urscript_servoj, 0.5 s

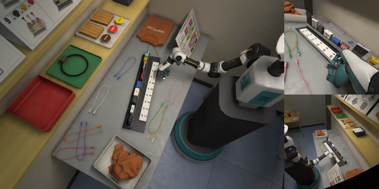R joints 22 9 89 39 -82 -12, 527 -177 94, -14 33 -93, 93 38 -1, 4, tips 18 33 106, 19 59 108, 6 45 63, -10 43 56, -22 42 51. Torso joints 441. Base. Camera 564 646 1352, 7 -45 -89, -98 -20 2
servoj([0.3766, 0.1570, 1.5614, 0.6759, -1.4236, -0.2024])
rq_move(243)
set_thumb([0.018, 0.033, 0.106])
set_index([0.019, 0.059, 0.108])
set_middle([0.006, 0.045, 0.063])
set_ring([-0.010, 0.043, 0.056])
set_little([-0.022, 0.042, 0.051])
set_torso([0.441])
set_base([0.000, 0.000, 0.0000])

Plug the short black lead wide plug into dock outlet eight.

servoj([0.3924, 0.1952, 1.5772, 0.7706, -1.3794, -0.5761])
rq_move(255)
set_thumb([0.019, 0.041, 0.102])
set_index([0.020, 0.049, 0.103])
set_little([-0.021, 0.041, 0.051])
set_base([0.000, 0.000, -0.0003])
